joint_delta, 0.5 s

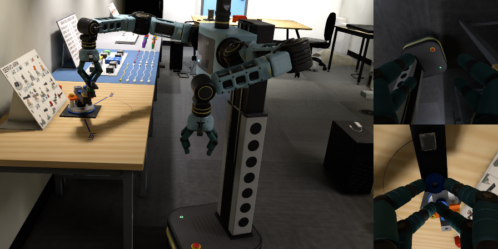R joints 101 21 -99 62 -83 93 -141, 586 -152 219, 1 -9 -100, 100 2 0, 18, tips 18 -18 130, 19 16 131, -19 5 130, -19 -4 130. L joints 53 115 -69 122 -74 72 -14, 283 440 135, -6 -16 -98, 94 -35 0, 54, tips 19 35 131, 19 -35 131, -19 -35 131, -19 35 131. Torso joints 701. Base. Camera 691 1514 674, -30 -88 -37, -95 30 6

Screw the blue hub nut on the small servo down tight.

R499496499492505507540485t501525488i499460473m500466473r500534472 L500500500501500500500500t500499500i500500500m500500500r500500500
